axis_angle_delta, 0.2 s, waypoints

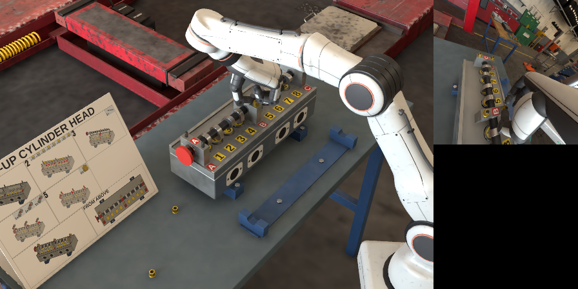R 456 -411 187, 0 0 -100, -97 -26 0, 5, tips 24 48 154, 25 86 157, 9 62 105, -14 57 94, -31 55 85. Base. Camera 478 805 1178, 5 -73 -68, -100 -7 0

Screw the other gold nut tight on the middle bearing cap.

position: 0.0 0.0 0.0; rotation: 0.02 -0.01 1.00 16.9; gripper: 0.5; thumb: 0.0 0.0 0.0; index: -0.1 -0.1 0.0; middle: 0.0 0.0 0.0; ring: 0.0 0.0 0.0; little: 0.1 0.0 0.0
base: 0.0 0.0 0.0
